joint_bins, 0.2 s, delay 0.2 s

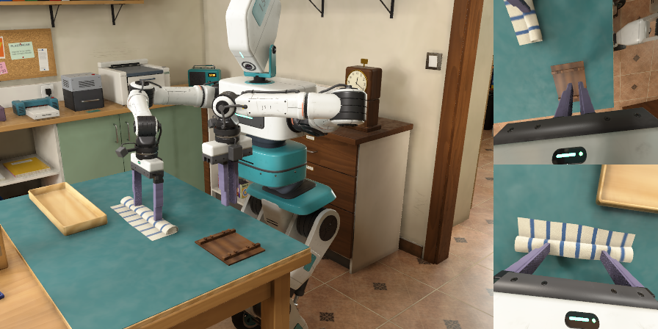R joints 98 15 -102 84 -85 80 -109, 502 -39 822, 7 -1 -100, -6 -100 0, 128. L joints 121 55 -110 112 108 -89 -39, 410 251 917, 0 0 -100, -100 5 0, 14. Torso joints 256. Base. Camera 1140 1180 1414, -62 -72 -32, -76 65 -1

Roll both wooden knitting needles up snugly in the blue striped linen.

128 125 130 115 130 129 120 255 128 128 128 128 128 128 128 28 128 128 128 128
